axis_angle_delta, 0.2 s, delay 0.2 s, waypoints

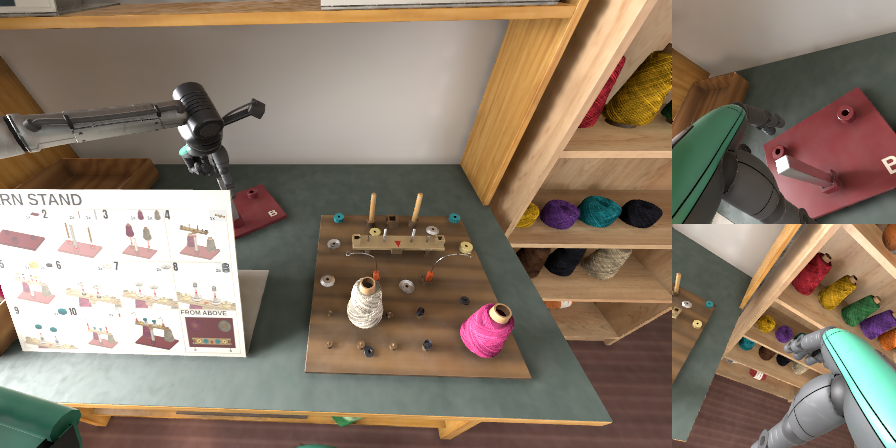R 353 -371 435, 0 0 -100, 100 0 0, 96, tips 15 -12 123, 21 106 124, 4 106 125, -13 107 122, -28 104 102. L 569 390 156, 0 1 -100, -65 -76 -1, 96, tips 15 12 123, 24 -106 124, 6 -106 125, -10 -40 66, -22 -39 59. Base. Head 12 39. Camera 126 18 509, 70 17 -70, 21 -98 -2

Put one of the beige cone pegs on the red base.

right position: -0.1 0.1 -0.1; rotation: -0.99 -0.09 0.11 0.3; thumb: 0.0 0.0 0.0; index: 0.0 0.0 0.0; ring: 0.0 0.0 0.0
left position: 0.4 -2.0 1.0; rotation: -0.31 -0.24 -0.92 0.3; gripper: 7.3; thumb: 0.0 -1.8 0.1; index: 0.0 1.6 0.2; middle: 0.0 1.3 0.0; ring: 0.0 0.0 -0.1; little: 0.0 0.0 0.0
base: 0.0 0.0 0.0
head: 0.1 0.0
